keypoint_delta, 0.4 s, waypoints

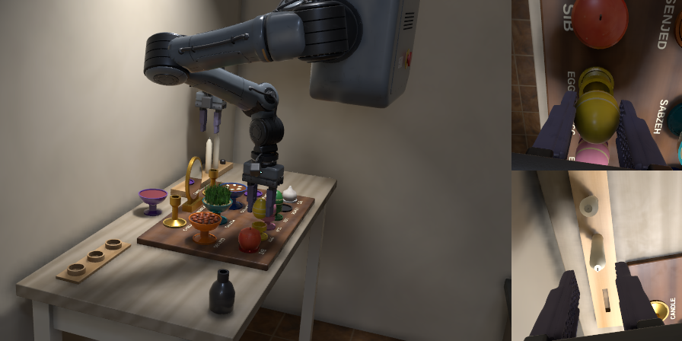R -125 457 1918, 0 100 0, 95 0 -31, 38. L 49 537 1398, 0 100 0, -90 0 43, 41. Base. Camera 634, 2 30 95, 100 -7 0

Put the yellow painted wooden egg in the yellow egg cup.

R499499499500501500500501500 L500502500504500498496500502 B500500500
